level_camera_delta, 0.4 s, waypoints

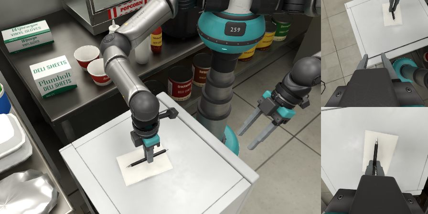R -38 704 429, 0 100 1, -45 -1 89, 9. L 233 611 429, -46 86 -21, -39 1 92, 40. Camera 1616, 0 75 67, 100 0 0

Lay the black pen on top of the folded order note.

R491527488499507501497 L500500500500500500500
